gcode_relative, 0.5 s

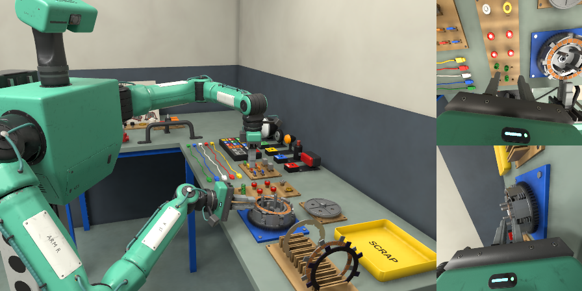R 572 154 83, 84 50 -21, -18 -10 -98, 12. L 542 341 145, 0 0 -100, 27 -96 0, 40. Base. Camera 714 -750 585, -25 91 -33, 97 26 0

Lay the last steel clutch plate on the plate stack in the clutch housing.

T1 G91 G1 X-12.3 Y-34.0 Z12.3 A-9.2 B-3.4 C4.1 S12.5
